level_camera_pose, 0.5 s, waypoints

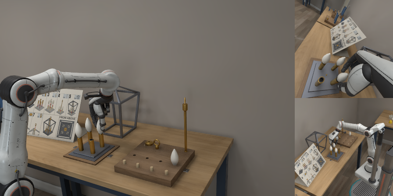R -278 571 1345, 0 100 -1, -54 1 84, 21, tips 18 36 177, 26 94 178, 10 63 99, -14 59 88, -30 57 79. Base. Camera 680, -2 31 95, 100 6 0
R431643586500600499446501584021t500500500i500500500m500500500r500500500l500500500 B500500500

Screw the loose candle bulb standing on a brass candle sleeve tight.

R431643586501600500447501585000t490520499i511479498m500500499l500501500
